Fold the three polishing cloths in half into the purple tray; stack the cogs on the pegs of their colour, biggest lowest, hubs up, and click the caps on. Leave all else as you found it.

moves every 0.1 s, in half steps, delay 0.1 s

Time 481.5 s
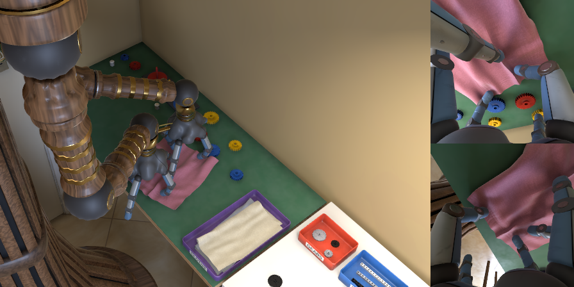C549 R457873531500600500590501457082t500446678i632500669m500548677r368500668e437759438 L487873569502600504408500540074t500549678i640500663m500455677r360500663e394759542

R502506496i503500497m500502501r496500498 Lr498500498
Rt500501500i506500496r493500496 Li506500495r498500498
Ri507500495r493500495 Li504500496
Rt500499500i507500496m500505501r494500496 Lt500503501m500494502r497500497
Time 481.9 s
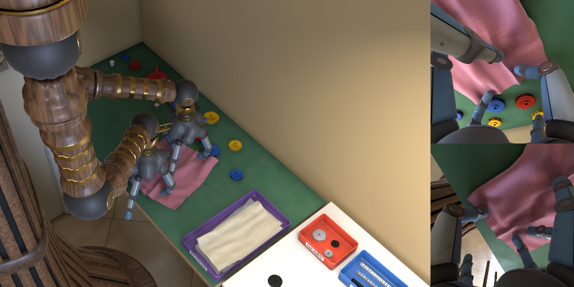C549 R458873531499600500590501457082t500446678i632500668m500548677r367500668e437759439 L487873569502600504408500540074t500549678i642500661m500455677r360500662e394759542

R500504496t500495501i508500494m500509502r492500494 Lt500508501i503500497m500488502r495500496
Rt500492501i508500493m500514502r491500493 Lt500513501m500483502r497500497
R499504497t500492501i505500495m500514502r493500494 Lt500514500m500482501
Rt500491501m500515502 Lt500511500m500482501r495500496
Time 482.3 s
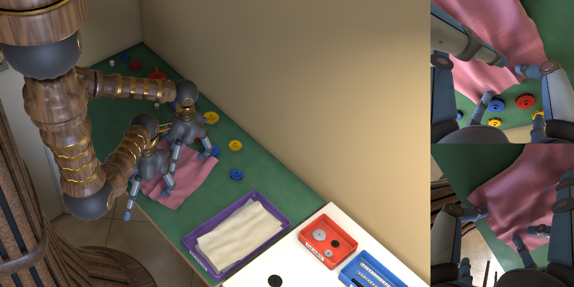C549 R458873531500600500590501457086t500445678i641500662m500551677r358500661e437759438 L487873569502600504408500540083t500554679i641500662m500451678r359500662e394759542

Rt500492501i503500497m500514502 Lt500508500i505500496m500483501r497500497
Rt500492501m500514502 Lm500484501
Ri503500497m501514502 Lt500505501m499485501r495500496
Rt500494500i503500497 L499502497i501500499r492500493
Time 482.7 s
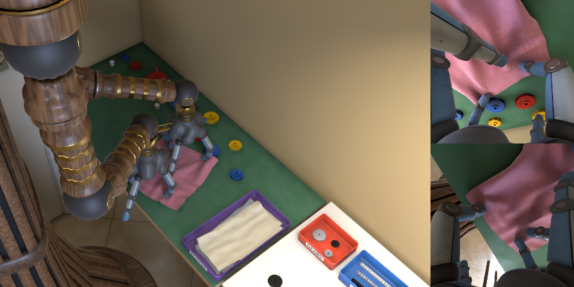C549 R458873531500600500590500457100t500439679i639500664m500558678r354500657e437759439 L487873569502600504408500540104t500564678i645500659m500440678r360500663e394759542

Rt500494500m501513501 Lt500505501m499485501
Rt500494500m501514501 Lt500505501m500488501r496500496
R502504496t500494500m501516501 Lt500507500m500487501r500500499
Rt500493501i506500495m500516502 Lt500508500m500486501
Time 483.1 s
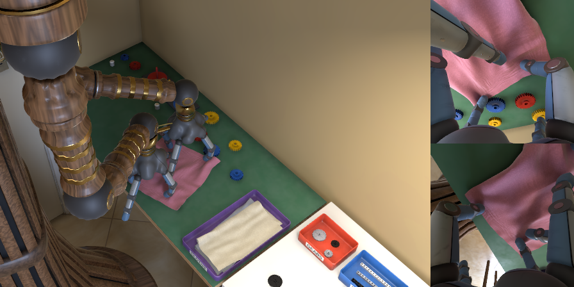C549 R458873531500600500590500457106t500436678i637500665m500561678r354500657e437759439 L487873569502600504408500540112t500565679i646500658m500433678r354500657e394759542

Rt500493501m500517502 Lt500508500
R500502496t500493501m500518502 Lt500508500m500484501r499500500
R500500496i505500496m500519501 Lm500484501
Rt500493500i505500496 Lt500503500
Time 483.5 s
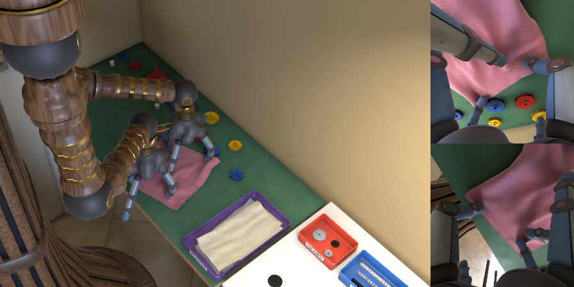C549 R457873531501600500590499457111t500434679i639500664m500564679r354500657e437759439 L487873569502600504408501540123t500574679i646500658m500431678r354500657e394759542

Ri506500494m500511500 Lt500499500m500498501
R502502496t500507499i503500497m500492499r503500502 Lt500492500i497500503m500509500r503500503
Rt500514499i498500501m500481498r507500506 Lt500487499i493500506m500517498r507500506
Rt500517498i495500504m500476497r508500506 Lt500486499i493500506m500519497r509500508
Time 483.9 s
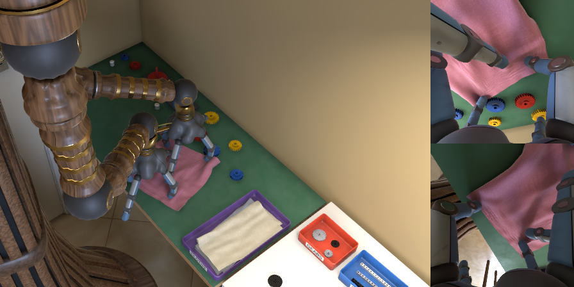C549 R457873531500600500590500457126t500428679i642500661m500574679r354500657e437759438 L487873569503600504408501540126t500576679i646500658m500430679r354500657e394759542

Rt500513498i494500505m500479497r508500506 Li492500506m501515498r508500507
Rt500496501i510500492m500505501r495500495 Lt500492500i492500506r508500506
Rt500488502i511500491m500515502r492500494 Li492500506m500502501r507500505
Rr493500495 Li492500505m500500501r503500502
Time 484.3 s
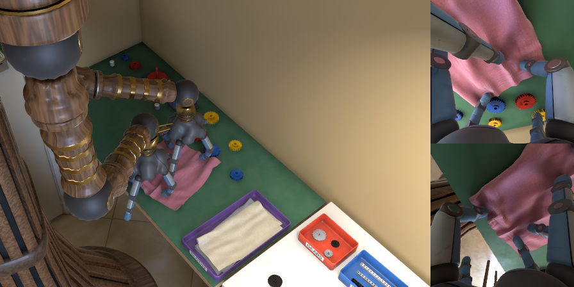C549 R458873531500600500590500457088t500444677i636500666m500552677r362500663e437759438 L487873569501600504408500540097t500564678i636500666m500448677r365500667e394759542

Rt500492501i504500496m500509501r497500498 Li497500502m500500501r496500497
Rt500495500m500506501 Li501500499m500499501r492500494
Rm499506501 Lr491500493
Ri504500496 Li505500496r491500493
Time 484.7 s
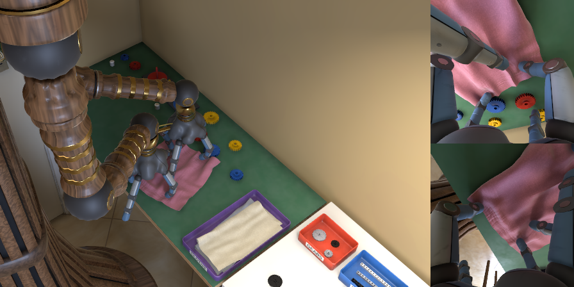C549 R458873531500600500590500457111t500433679i644500659m500564678r354500658e437759438 L487873569502600504408500540093t500561678i630500670m500448677r370500671e394759542

Lt500499500i506500496m500498501r491500493
Rt500501500i505500496m500506500 Li507500495r491500493
Rt500502500i505500496 Li506500496r492500493
R499500497i503500497 L499500497i504500497
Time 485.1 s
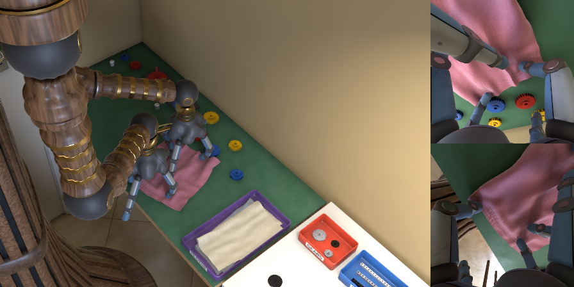C549 R458873531500600500590500457116t500431679i644500660m500566679r354500657e437759438 L487873569502600504408500540094t500561678i637500665m500448678r363500666e394759542

R499494497t500502500 L499494497i503500497r495500495
R501488498t500502500 L498488499i503500497r494500495
R500482500m500499500 L500482500t500498501i505500496m500495501r495500496
R498482499t500504500i502500498m500496500 L498482499t500497501i507500493m500503501r492500493
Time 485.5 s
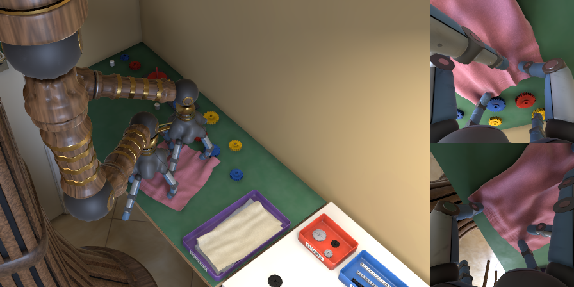C549 R458872531500600500590500457118t500433679i644500660m500571679r354500657e437759438 L487872569502600504408500540094t500560678i639500664m500446678r362500664e394759541

R498486499t500509500m500490500 L499484497t500492500m500509500
R499490497t500512500m500488500 L499488497t500488500m500512500
R501492498t500512500m500488500 L499492497500502500500t500487500m500512500
R501494498500498500500t500512500m500488500 Lt500488500m500512500
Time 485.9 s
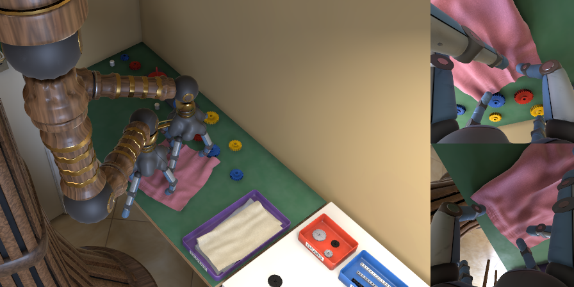C549 R458868531500600500590500457101t500441679i643500660m500563679r354500657e437759436 L487868569502600504408500540080t500552679i641500662m500452679r357500660e393759539

R502496496500496500500t500512500m500488500 L500498500500502500500t500487500m500512500
R502500496500496500500t500512500m500488500 L500498500499502502500t500487500m500513500
R501500498497496501500t500512500m500488500 L498498499499504502500t500487500m500513500
R503500499497496501500t500512500m500488500 L498498499t500493499m500502499
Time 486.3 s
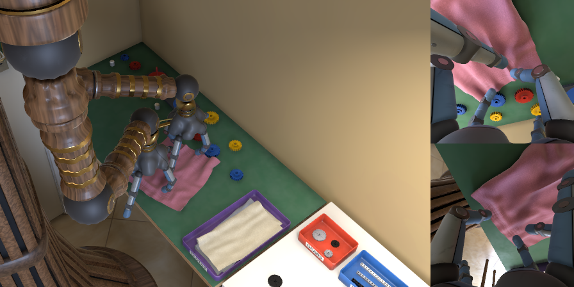C549 R458868530500600500591500459072t500457679i643500660m500548679r354500657e437759436 L487868569501600503409500541049t500535679i641500662m500466679r357500660e393759540

R504498497500496500500t500512500m500488500 L499498497500504500500t500495498i504500496m500507497r499500499
R502498496500494500500t500512500m500488500 L501498498499504502500t500497500i505500495m500504500r498500498
R502500496500494500500t500506500m500487500 L501498498497504501500t500498499m500503499
R504500497500494500500t500502499m500498499 Lt500494498i503500497m500508497r500500499
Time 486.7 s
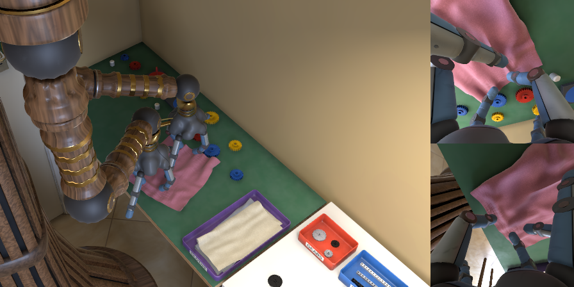C549 R459868530499600499592500462046t500470679i643500660m500536679r354500657e437759437 L487868569501600503410499544034t500527678i640500663m500474678r357500660e393759541

R504500497499494502500t500506498i502500498m500493497r502500501 L500500500500504500500t500498501i506500495m500501501r497500497
R502498496497496501500t500501500i503500497m500496500r501500500 L500500500499504502500t500499500i506500495m500502499
R502498496498496499500t500502499i503500497m500495499 L498498499499504502500t500503502i507500494m500496502
R503500499500494500500t500505497i500500499m500490496r505500504 L498498499500504500500t500501501m500498501
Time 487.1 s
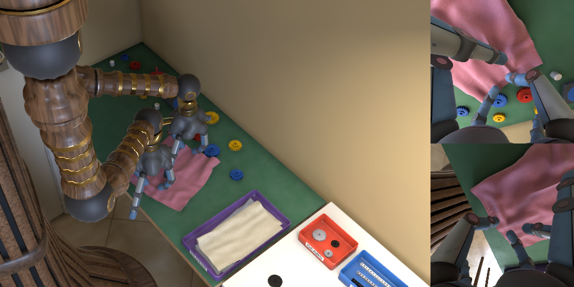C549 R460868530499600498594501466028t500478678i642500661m500526678r356500659e437759437 L488868569500600502412499547026t500524678i643500661m500478678r359500662e394759542

R504500497500494500500t500499501i504500496m500499501r498500499 L499498497498504499500t500500501r495500496
R502498496500496500500t500501500i504500496m500497499r500500501
R501498498500496500500t500504498i502500498m500493497r505500504 L500498500499502502500
R501500498t500498501i505500496m500502501r499500499 L501500498499504502500
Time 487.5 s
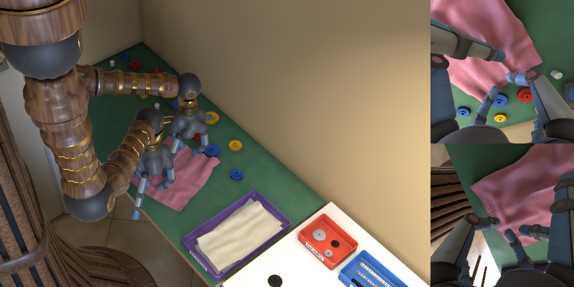C549 R461868529499600497595500470024t500478678i640500663m500522678r355500658e437759437 L488868569500600501413500549029t500524679i646500658m500476679r356500659e394759543

R501500498500498500500i505500496 L499500497
R501498498i505500496
R501498498500498500500i505500496
L498498499500502500500
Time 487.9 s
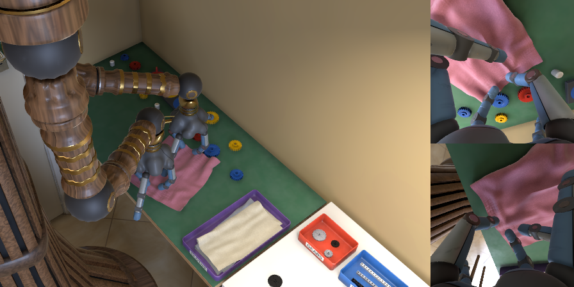C549 R461868529499600497596501472026t500477679i643500660m500523678r354500658e437759437 L488868569499600501414499551028t500524679i646500657m500476679r354500658e395759544

hold
hold
R498500499 L499500497
R498502499
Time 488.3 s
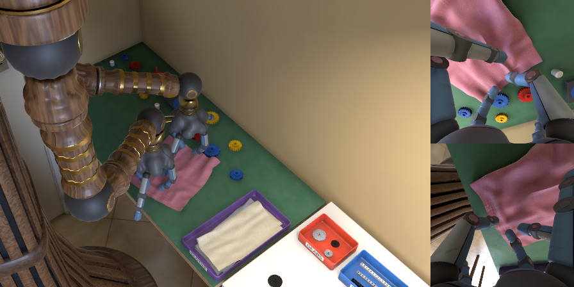C549 R462868529499600497596501473027t500477679i644500659m500523678r354500658e437759437 L488868569499600500414499551028t500524679i646500657m500476679r354500658e395759544

L498500499
R499502497 L498502499
R499502497 L498502499
R499502497 L498502499
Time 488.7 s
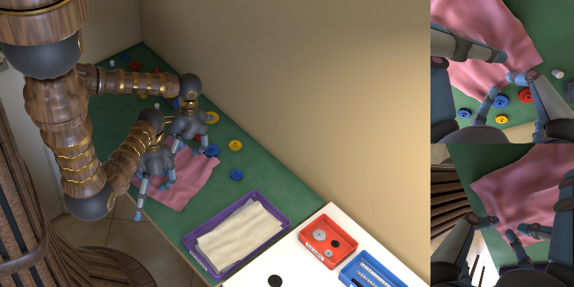C549 R462868529499600497596501473027t500477679i644500659m500523678r354500658e437759438 L488869569499600500414499551028t500524679i646500657m500476679r354500658e395759544

hold
R498500499
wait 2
R499502497498498499500 L501500498500498500500
R502504496498494499500 L501502498
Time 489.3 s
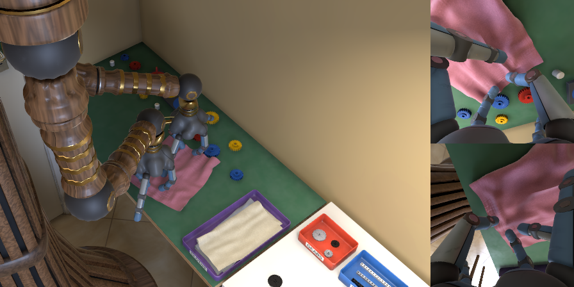C549 R462869529499600497596501473027t500477679i644500659m500523678r354500658e437759438 L488869569499600500414499551028t500524679i646500657m500476679r354500658e395759545

R504506495500492500500 L498506499501498498500
R503510493500492500500 L498508499499496497500
R501510494 L496508498
R502510496 L498508499
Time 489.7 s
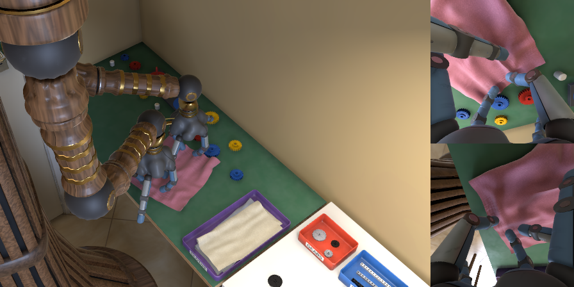C549 R462870529499600496597500477027t500477679i644500659m500523678r354500658e437759439 L488870569500600500413500550028t500524679i646500657m500476679r354500658e395759545

R501508498 L499506497
hold
R499500497 L498500499
R499500497 L498500499
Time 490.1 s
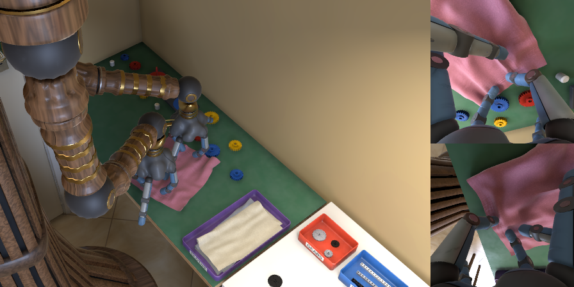C549 R463872528499600496598500478027t500477679i644500659m500523678r354500658e437759439 L488872569500600500413500549028t500524679i646500657m500476679r354500658e396759546

hold
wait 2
R499502497 L499500497
hold
L498500499
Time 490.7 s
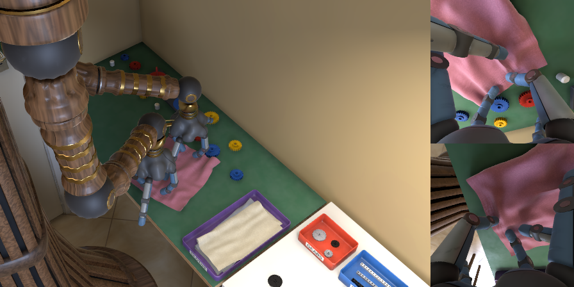C549 R463873528499600496598500478027t500477679i644500659m500523678r354500658e437759439 L488872569500600500413500549028t500524679i646500657m500476679r354500658e396759546

R499502497 L498502499
R499504497
Rt500502500m500498500 Lt500498500m500503500
Rt500502499m500496498r501500501 L502500496t500497499i499500500m500504498r501500501
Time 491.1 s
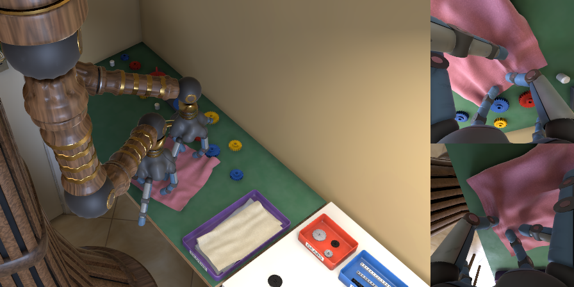C549 R463873528499600496598500478027t500477678i644500659m500524678r354500658e437759440 L488873569500600500413500549028t500524679i646500657m500476679r354500658e396759547

Rt500507497i498500501m500490495r505500504 L503502495t500492496i496500503m500511494r504500503
Rt500511494i494500505m500484491r507500506 L504502495t500488494i493500506m500517491r508500506
Rt500511495i492500507r508500506 L507500495i492500506r508500506
R498500499t500505497i493500505m500492496r508500506 L505498494i492500506m500508496r508500506
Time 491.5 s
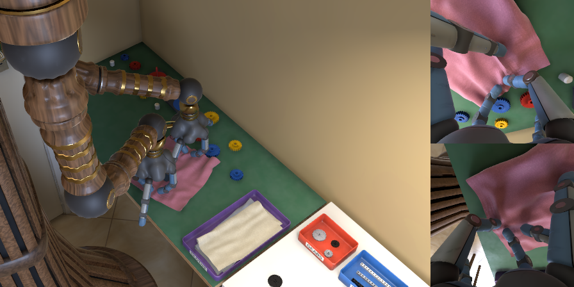C549 R463873528499600496598500478006t500486674i638500665m500511672r359500662e437759440 L489873568500600500413500549005t500514674i641500661m500489672r360500662e396759548

R498500499t500500501i494500505m500501502r508500506 L503498495t500500501i492500506m500500501r508500506
Rt500491506i512500490m500513509r491500493 L503498495t500508506i509500493m500488509r491500493
Rt500495506m500509508 L503498495t500505505m500491508
Rt500499504m500505505 L502500496t500501503i510500492m500495505
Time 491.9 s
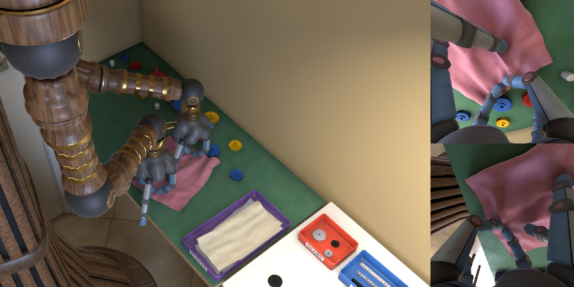C549 R463874528499600496598500478005t500486675i635500667m500511674r364500666e437759440 L490873567500600500413500549004t500514676i636500666m500490673r364500666e397759549

Rt500501503m500500503 Lt500501501m500499501
R499504497t500500501i501500499m501500500 Lt500495498i498500502m500506497r502500501
Rt500505498i498500502m500492496r502500502 Lt500491495i494500505m500513492r506500505
Rt500509495i493500506m500486492r507500506 L499502497t500489494i491500508m500516491r508500506
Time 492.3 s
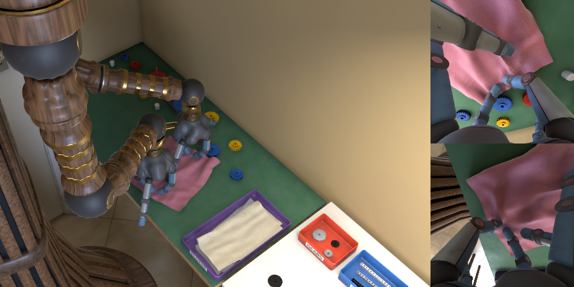C549 R463873528499600496598500478007t500488678i645500658m500514678r354500658e437759440 L490873567500600500413500549007t500514677i645500659m500487677r356500659e398759550

Rt500509495i490500508m500486493r510500508 Li492500507m500511494r508500506
Ri491500507m500492495r509500507 Li492500506m500506497r508500506
Rt500504498i492500506m500495497r508500506 Li492500506m500506496r508500505
Rt500503498i492500505m500497498r508500505 Lr508500505
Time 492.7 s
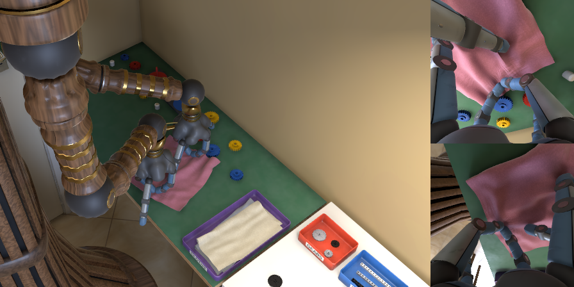C549 R463873528499600496598500478000t500492676i635500667m500506674r364500666e437759440 L491873567500600500413500549000t500509675i633500669m500494673r366500667e398759550

Rt500502499i492500505m500498499r508500505 Lr508500505
Ri494500504m500499499r508500505 Li499500500r508500505
Rt500501500i493500504m500499500r508500505 Lr508500505
Rr507500504 Lr509500504
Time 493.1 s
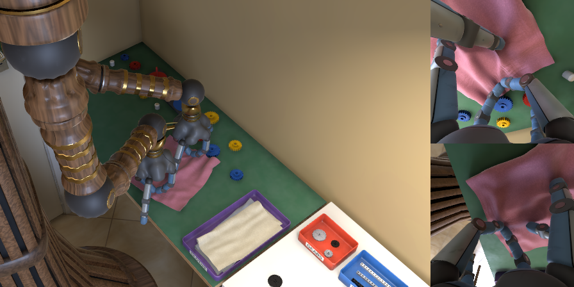C549 R463873528499600496598500478000t500492676i628500672m500508675r374500672e437759440 L491873567500600500413500549000t500509675i629500671m500494673r375500673e398759550

Ri496500502r504500502 Li495500503r507500504
Ri497500502 Li493500504r505500502
Rt500501500i497500501m500500501 Lt500497499m500504498
Rt500499501i500500499m500501501r499500499 Lt500500501i496500502m500499501r503500501
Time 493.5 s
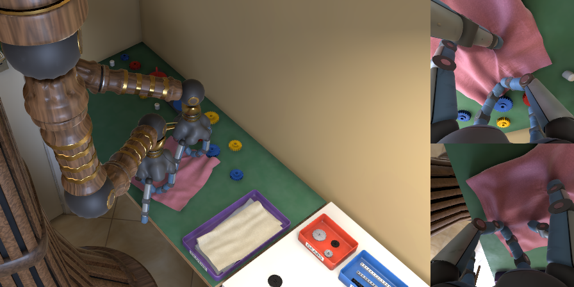C549 R463873528499600497598500478000t500492676i624500673m500508675r379500675e437759440 L491873567500600500413500549000t500509675i623500674m500494673r383500676e398759550

Ri503500498m500502501r495500497 Lt500501501i497500501m500498502r501500500
Rt500498501i506500496m500502501r492500495 Lr499500500
Ri508500495m500502501r489500494 Lr497500499
Ri509500494m500502501r490500493 Lr497500499
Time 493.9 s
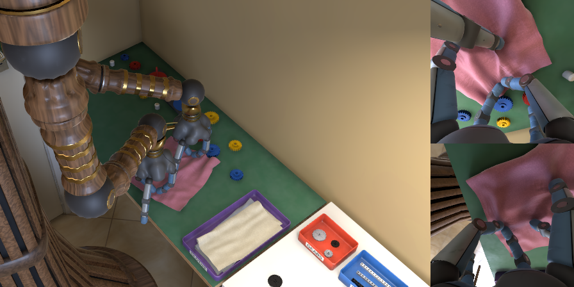C549 R463873528499600496598500478000t500492677i627500671m500510676r374500672e437759440 L491873567500600500413500549000t500510676i620500675m500492675r384500677e398759550

Rt500497502i509500494r491500494 Lr497500499
R499500497i507500495m500503502r493500495 L498496499i501500499r497500499
R499494497i506500496r494500495 L498488499r498500499
R498488499t500496502i504500497m500504502r496500497 L498484499t500502501i505500498m500498501r496500498
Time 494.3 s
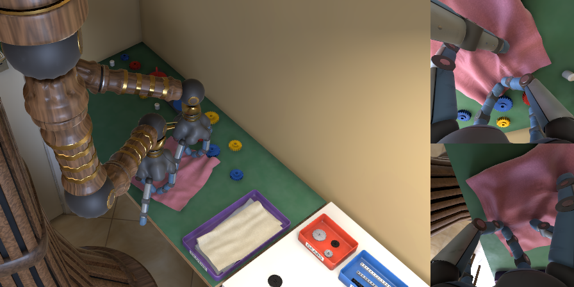C549 R463873528499600496598500478001t500491677i637500664m500511677r362500664e437759440 L491873567500600500413500549000t500510676i620500675m500492675r379500675e398759549

R498486499t500491501i505500496m500508501r495500496 L499486497t500508502i513500492m500491502r487500492
R498488499t500486501i505500495m500512501r494500495 L499488497t500514502i520500488m500484503r482500488
R498492499t500487500i505500496m500512500 L498492499t500514502i518500488m500484503r484500489
Rr497500497 L498494499i513500490r486500489
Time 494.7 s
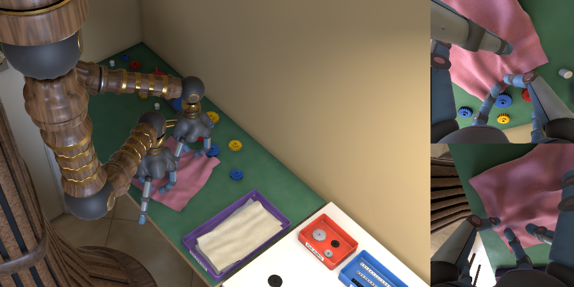C549 R463871528499600496598500478022t500479679i643500659m500521679r356500659e437759438 L491870567500600500413500549020t500521678i636500666m500481677r366500667e396759547

R498498499 Li507500494r491500493
hold
Li505500496
Li503500497
